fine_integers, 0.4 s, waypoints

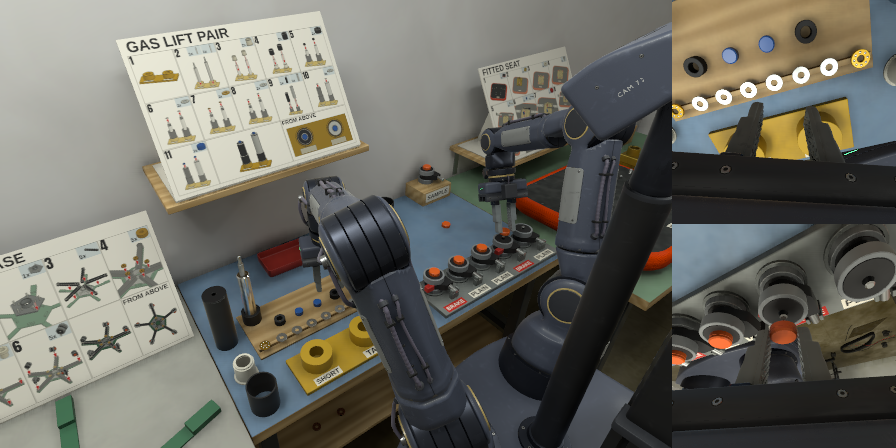R 307 -359 854, -42 24 -88, -50 -87 0, 25. L 431 126 873, 0 0 -100, -48 -88 0, 38. Base. Camera -136 539 1507, 65 -51 -56, -63 -77 -4
30736,-35899,85408,-28225,7574,7274,2499,43055,12617,87272,-30424,7723,-8,3800,0,0,0

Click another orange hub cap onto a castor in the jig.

30702,-35991,84736,-28232,7572,7267,1560,43034,12631,87279,-30432,7726,-12,3800,9,8,1
